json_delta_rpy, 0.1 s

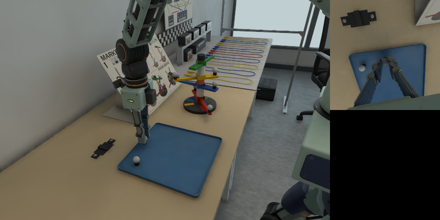R 521 118 56, 0 0 -100, 31 -95 0, 19. Base. Camera 97 516 491, 54 -66 -51, -79 -61 -5

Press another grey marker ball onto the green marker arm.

{"arm": {"position": {"x": -0.7, "y": -14.8, "z": 18.8}, "rotation": {"roll": 0.0, "pitch": -0.1, "yaw": 1.6}, "grip": 0.08}}
